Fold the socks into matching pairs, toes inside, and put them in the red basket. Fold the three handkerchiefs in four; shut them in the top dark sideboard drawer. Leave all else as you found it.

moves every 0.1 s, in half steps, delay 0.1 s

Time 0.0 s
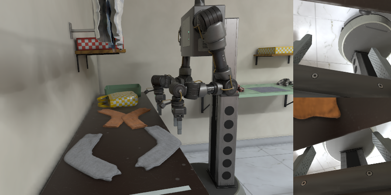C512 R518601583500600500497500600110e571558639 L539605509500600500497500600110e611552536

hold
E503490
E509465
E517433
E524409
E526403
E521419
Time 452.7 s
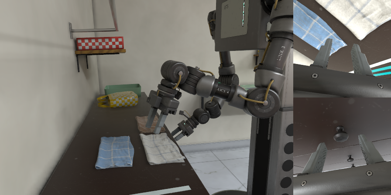C512 R530624522419557490487500599062e626550564 L503570419463593495557519420038e593547415

hold
hold
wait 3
R496504499
R490510499
R480514497
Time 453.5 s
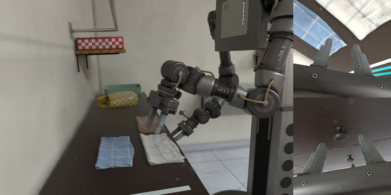C512 R530624522419558490487500599062e626550564 L503570419463593495557519420038e593547415

R476518497
R475520494
R475520494
R475520494
R474520496
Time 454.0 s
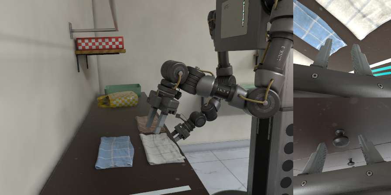C512 R525629521419557490487500599062e620552561 L503570419463593495557519420038e593547415

R480518497
R484512498
hold
hold
hold
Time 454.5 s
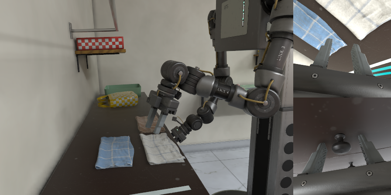C512 R520632520419557490487500599062e614552558 L503570419463593495557519420038e593547415

R500500500500500500460
R500500500500500500460
R500500500500500500460
R500500500500500500460
R500500500500500500460
hold
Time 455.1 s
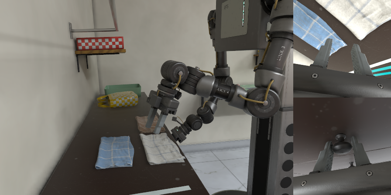C512 R520632520419557489487500599034e614552558 L503570419463593495557519420038e593547415

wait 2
R507500505
R516500504
R529500506
R543500508
R553500510
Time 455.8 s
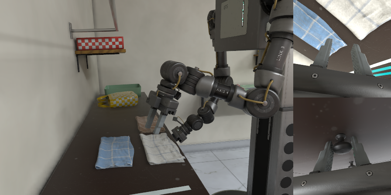C512 R522632520419557489487500599034e616552558 L503570419463593495557519420038e593547415

R557500510
R551500509
R543500508500500500500
R541500510
R543500510
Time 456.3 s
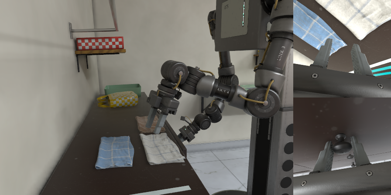C512 R534632522419557489487500599034e625551561 L503570419463593495557519420038e593547415

R545500511
R545500511
R543500510
R541500510
R535500509
